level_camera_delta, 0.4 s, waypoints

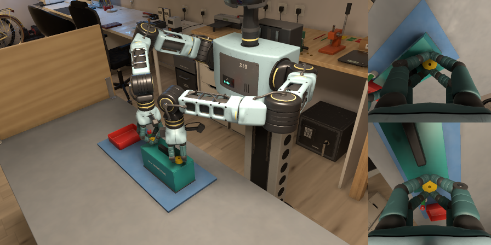R -169 627 891, 0 100 0, -91 0 -42, 0, tips 19 -6 130, 19 8 130, -19 7 130, -19 -7 130. L -69 627 772, 0 100 0, 1 0 -100, 0, tips 19 6 129, 19 -6 129, -19 -6 129, -19 6 129. Base. Camera 753, -4 53 84, 100 8 0

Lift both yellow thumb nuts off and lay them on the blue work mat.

R500501500500381500500t499502499i500495498m500495498r500507497 L500501500500381500500t500493497i500512494m500512495r500489495
